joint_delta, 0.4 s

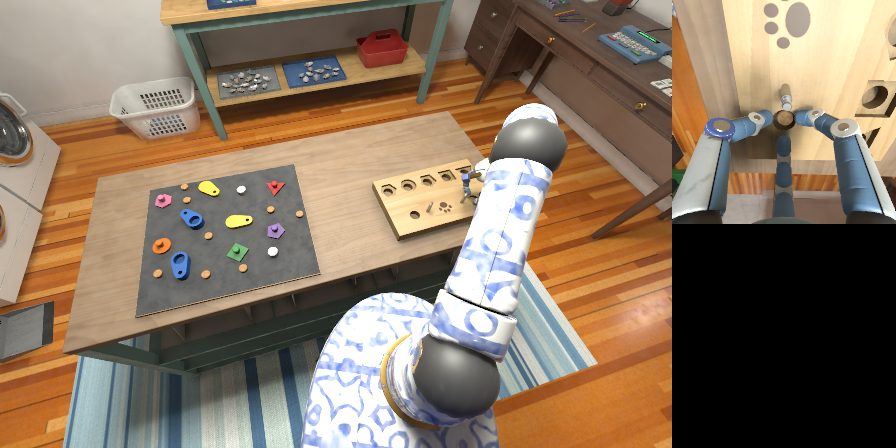R joints 15 60 -12 68 13 54 -25, 590 -214 58, 1 0 -100, 100 -7 1, 30, tips 0 -23 147, 20 12 147, -20 12 147. Torso joints 541. Base. Camera -19 159 774, 53 6 -85, 12 -99 0

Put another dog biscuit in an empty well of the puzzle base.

R500488499502498510501501t500500500i500500500m500500500
